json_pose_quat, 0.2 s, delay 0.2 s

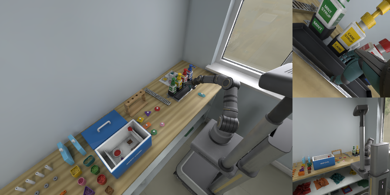R 539 -292 27, 5 1 -100, 100 -1 5, 52, tips 13 8 104, 20 72 105, 6 72 105. Base. Camera 31 675 1059, 52 -44 -74, -70 -72 -6
{"arm": {"position": [0.539, -0.292, 0.027], "rotation": [0.014, 0.709, 0.705, 0.021], "gripper": 0.052, "thumb": [0.013, 0.008, 0.104], "index": [0.020, 0.072, 0.105], "middle": [0.006, 0.072, 0.105]}, "base": [0.000, 0.000, 0.000]}

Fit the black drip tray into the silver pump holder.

{"arm": {"position": [0.540, -0.293, 0.027], "rotation": [0.015, 0.709, 0.705, 0.020], "gripper": 0.053, "thumb": [0.013, 0.006, 0.104], "index": [0.020, 0.073, 0.105], "middle": [0.005, 0.073, 0.105]}}
